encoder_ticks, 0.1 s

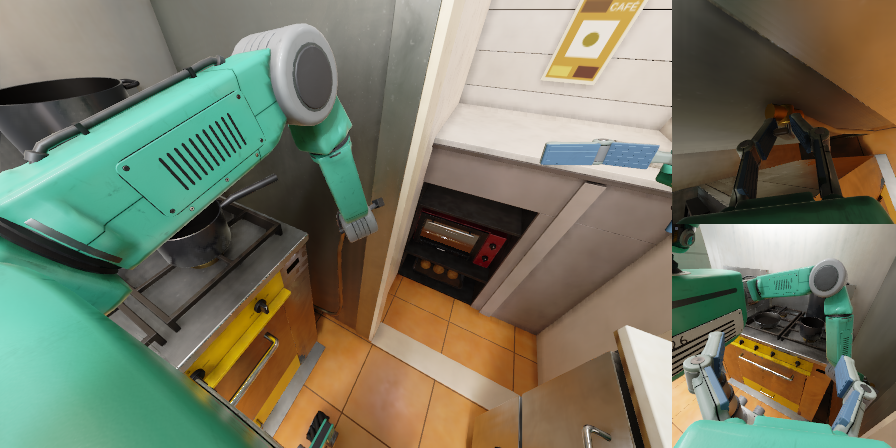R joints 149 17 20 110 55 -79 60, 381 -59 1275, -42 89 -15, 90 40 -16, 116. L joints 110 -3 10 93 51 51 108, 655 304 891, 70 46 -55, 1 -77 -63, 17. Torso joints 373. Base. Head 30 42. Camera 117 42 1383, 64 37 -67, 50 -87 0
3740,2244,2279,3294,2673,1154,2726,116,3299,2015,2162,3101,2632,2623,3279,17,373,0,0,2048,2390,2526

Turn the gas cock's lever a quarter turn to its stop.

3740,2244,2279,3294,2673,1154,2725,116,3265,1958,2140,3063,2696,2681,3209,7,373,0,0,2048,2390,2526
